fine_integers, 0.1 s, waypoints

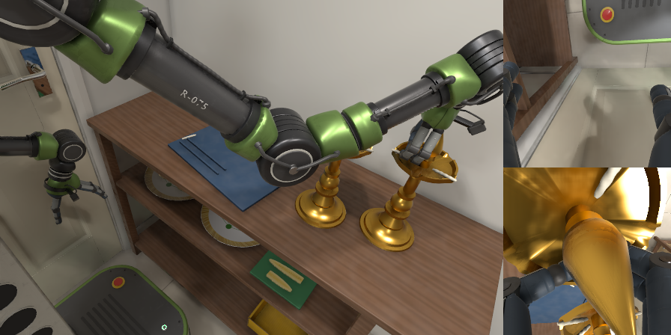R 559 -568 1053, -21 11 -97, -95 -25 18, 0, tips 0 -8 130, 12 6 132, -12 7 131. L 159 206 655, 17 -3 -99, -97 17 -17, 126, tips 0 75 145, 12 -74 147, -12 -74 147. Base. Camera -74 -597 1466, 62 42 -67, 61 -79 7
55876,-56815,105259,24202,-18970,-3628,0,0,-838,12959,1152,612,13155,-1151,715,13101,15889,20558,65461,-19429,23177,-2024,12610,0,7517,14544,1152,-7409,14653,-1151,-7409,14653,0,0,0

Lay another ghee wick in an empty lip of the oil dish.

55908,-56823,105263,24202,-18969,-3632,208,0,-1117,12954,1151,867,13162,-1152,980,13107,15841,20554,65446,-19299,23200,-2160,12610,0,7519,14542,1151,-7410,14652,-1152,-7410,14652,18,72,4
